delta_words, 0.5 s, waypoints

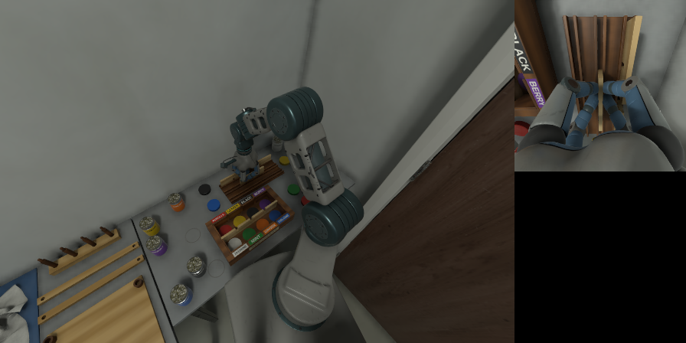R -50 706 559, 0 100 0, 16 0 99, 11, tips 0 -14 156, 16 0 157, 0 16 157, -14 0 157. Base. Camera 759, 0 77 64, 100 0 0

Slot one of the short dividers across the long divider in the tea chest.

R right 10 up 46 near 20 ccw 9 close 11t500510495i485500492m500485492r515500491 B500500500
